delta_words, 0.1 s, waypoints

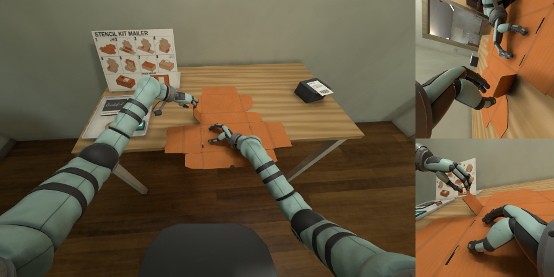R 16 543 406, -84 53 9, 5 -9 99, 54, tips 17 8 105, 18 74 106, 8 75 104. L -80 464 514, 18 88 45, -98 18 3, 21, tips 13 -23 105, 18 -56 105, 4 -56 106. Base. Head 0 46. Camera 1336, 0 82 58, 100 0 0

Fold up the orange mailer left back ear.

R left 1 down 8 tipnear 1 tipright 1 open 5t496496500i500500500m496500501 L right 7 down 21 away 5 ccw 1t500500500i500500500m500500500 E501499
